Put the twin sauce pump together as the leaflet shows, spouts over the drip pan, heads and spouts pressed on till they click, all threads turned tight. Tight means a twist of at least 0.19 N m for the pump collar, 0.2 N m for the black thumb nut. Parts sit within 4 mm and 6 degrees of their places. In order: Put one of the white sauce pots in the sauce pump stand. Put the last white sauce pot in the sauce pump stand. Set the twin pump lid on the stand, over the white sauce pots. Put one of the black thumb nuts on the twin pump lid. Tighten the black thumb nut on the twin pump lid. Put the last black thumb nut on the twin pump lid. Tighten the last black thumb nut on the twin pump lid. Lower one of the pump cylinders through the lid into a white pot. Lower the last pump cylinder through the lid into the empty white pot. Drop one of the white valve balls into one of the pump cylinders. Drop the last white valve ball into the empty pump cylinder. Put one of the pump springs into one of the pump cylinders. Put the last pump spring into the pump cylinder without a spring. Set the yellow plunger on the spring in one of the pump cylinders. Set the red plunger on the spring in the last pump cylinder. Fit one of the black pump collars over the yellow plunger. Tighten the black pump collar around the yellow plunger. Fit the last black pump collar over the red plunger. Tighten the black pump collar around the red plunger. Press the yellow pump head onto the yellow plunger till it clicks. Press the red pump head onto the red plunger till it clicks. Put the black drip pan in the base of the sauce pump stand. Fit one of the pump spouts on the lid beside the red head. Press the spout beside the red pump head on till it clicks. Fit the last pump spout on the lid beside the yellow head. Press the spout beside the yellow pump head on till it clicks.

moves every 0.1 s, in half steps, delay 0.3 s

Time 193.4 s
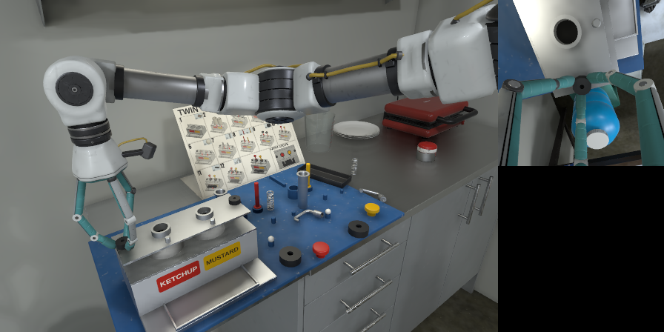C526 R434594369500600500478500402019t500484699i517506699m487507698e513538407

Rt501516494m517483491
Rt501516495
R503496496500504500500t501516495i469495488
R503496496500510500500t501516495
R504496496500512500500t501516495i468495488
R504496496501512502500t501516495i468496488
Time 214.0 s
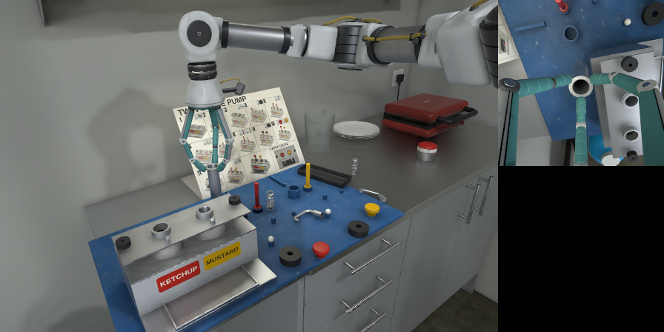C526 R472578419499600500487500401029t500479699i518510699m481511699e558520442

R440482385e412488452
R440488385e414478449
R444490392500500500500e423480449
R451492402e433478451
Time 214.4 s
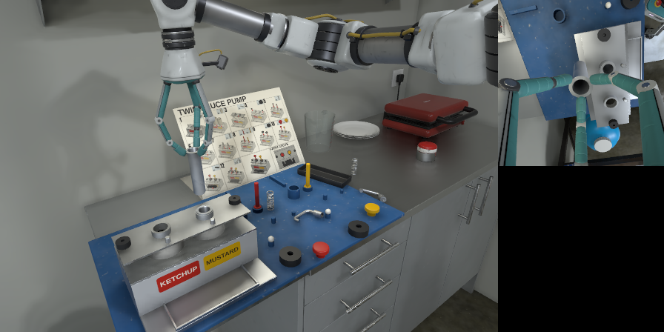C526 R464564405500600500487500401029t500479699i517511699m481511699e543519436

R464502424e453480463
R477508449e473492478
R490506476
R497500490
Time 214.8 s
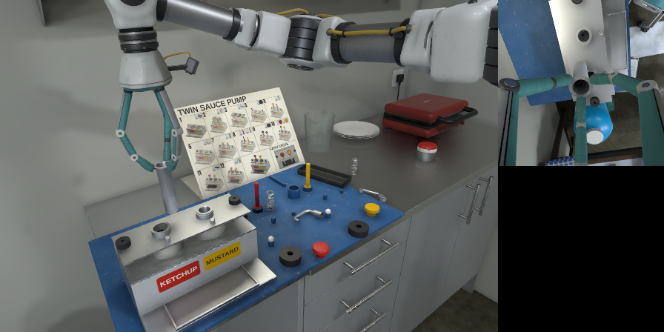C526 R453563385501600500487500401029t500479699i517511699m481511699e527515426

hold
hold
hold
R505498497
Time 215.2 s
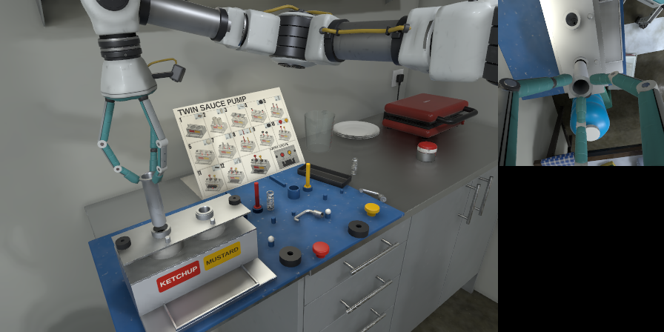C526 R449564379500600500486500401029t500479699i517511699m481511699e523514423

R505502497
R505506497
R504510496
R504510496
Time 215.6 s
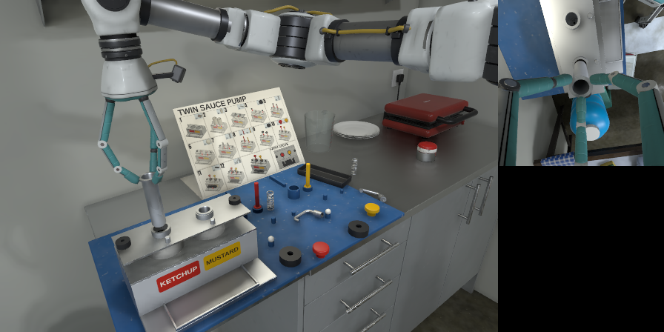C526 R450564379500600500486500401029t500479699i517511699m481511699e523514423

R503510496
R503506496
hold
R504498498
